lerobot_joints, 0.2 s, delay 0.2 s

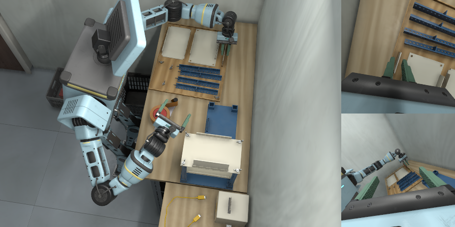R joints 51 54 -26 130 -69 39 -12, 403 -105 345, 24 97 -7, 92 -25 -31, 110. L joints 81 55 -61 63 -86 87 -79, 551 441 98, 5 -34 -94, -99 -12 -1, 20. Torso joints 485. Base. Camera 587 -849 1778, -13 44 -89, 97 24 -2
{"right_j1.pos": 51.0, "right_j2.pos": 53.7, "right_j3.pos": -25.8, "right_j4.pos": 129.6, "right_j5.pos": -69.3, "right_j6.pos": 39.2, "right_j7.pos": -11.7, "right_grip.pos": 100, "left_j1.pos": 81.3, "left_j2.pos": 54.6, "left_j3.pos": -61.3, "left_j4.pos": 62.8, "left_j5.pos": -86.2, "left_j6.pos": 87.0, "left_j7.pos": -78.9, "left_grip.pos": 18, "t1.pos": 485.3, "forward.pos": 0.0, "left.pos": 0.0, "turn_left.pos": 0.0}

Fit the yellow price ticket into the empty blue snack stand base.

{"right_j1.pos": 51.0, "right_j2.pos": 53.6, "right_j3.pos": -25.8, "right_j4.pos": 129.6, "right_j5.pos": -69.2, "right_j6.pos": 39.2, "right_j7.pos": -11.8, "right_grip.pos": 100, "left_j1.pos": 82.1, "left_j2.pos": 53.3, "left_j3.pos": -61.7, "left_j4.pos": 58.2, "left_j5.pos": -86.7, "left_j6.pos": 88.6, "left_j7.pos": -86.0, "left_grip.pos": 18, "t1.pos": 485.3, "forward.pos": 0.0, "left.pos": 0.0, "turn_left.pos": 0.0}
